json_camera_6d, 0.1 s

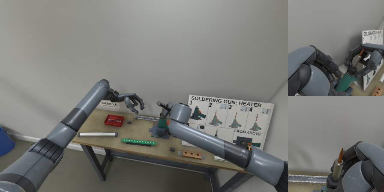R 109 105 730, -40 54 74, 49 -55 68, 32, tips 16 22 123, 26 71 125, 6 71 124, -13 41 62. L -27 71 709, 63 77 -5, -64 49 -59, 28, tips 17 -25 124, 25 -69 125, 6 -69 125, -13 -40 66. Base. Camera 708, 0 -78 -63
{"right": {"position": [0.109, 0.105, 0.730], "rotation": [-0.775, -0.630, 0.042, 0.487, -0.553, 0.677], "gripper": 0.032, "thumb": [0.016, 0.022, 0.123], "index": [0.026, 0.071, 0.125], "middle": [0.006, 0.071, 0.124], "ring": [-0.013, 0.041, 0.062]}, "left": {"position": [-0.027, 0.071, 0.709], "rotation": [0.433, -0.403, -0.807, -0.641, 0.492, -0.589], "gripper": 0.028, "thumb": [0.017, -0.025, 0.124], "index": [0.025, -0.069, 0.125], "middle": [0.006, -0.069, 0.125], "ring": [-0.013, -0.040, 0.066]}, "base": [0.000, 0.000, 0.000]}

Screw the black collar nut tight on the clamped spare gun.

{"right": {"position": [0.110, 0.105, 0.731], "rotation": [-0.874, -0.449, -0.189, 0.150, -0.617, 0.773], "gripper": 0.033, "thumb": [0.017, 0.022, 0.123], "index": [0.026, 0.071, 0.125], "middle": [0.006, 0.071, 0.124], "ring": [-0.013, 0.040, 0.066]}, "left": {"position": [-0.028, 0.071, 0.709], "rotation": [0.433, -0.403, -0.806, -0.641, 0.492, -0.590], "gripper": 0.027, "thumb": [0.017, -0.025, 0.124], "index": [0.026, -0.069, 0.125], "middle": [0.006, -0.068, 0.125], "ring": [-0.013, -0.040, 0.066]}, "base": [0.000, 0.000, 0.000]}
